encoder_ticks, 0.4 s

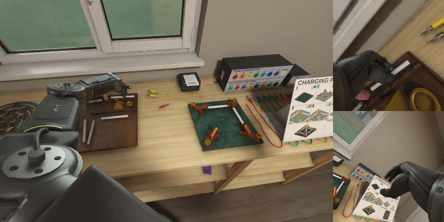R joints 86 92 -81 126 64 -19 30, 511 -288 371, 58 27 -76, 69 32 64, 28, tips 13 19 105, 20 59 105, 5 60 105, -8 34 55, -18 33 50. L joints 59 59 -84 43 72 -30 36, 553 620 26, 0 0 -100, -79 -62 0, 6, tips 12 -30 105, 20 -49 106, 6 -49 105, -8 -34 56, -18 -33 50. Torso joints 742. Base. Head 32 48. Camera 120 42 630, 57 36 -74, 53 -85 0
3023,3097,1126,3485,2772,1833,2391,28,13,19,105,20,59,105,5,60,105,-8,34,55,-18,33,50,2715,2722,1088,2536,2865,1701,2463,6,12,-30,105,20,-49,106,6,-49,105,-8,-34,56,-18,-33,50,742,0,0,2048,2413,2594

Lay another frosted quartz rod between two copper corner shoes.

3023,3097,1126,3485,2772,1833,2391,28,13,19,105,20,59,105,5,60,105,-8,34,55,-18,33,50,2716,2734,1086,2558,2853,1697,2480,18,12,-24,105,21,-56,105,5,-56,105,-8,-33,55,-18,-33,50,742,0,0,2048,2412,2594
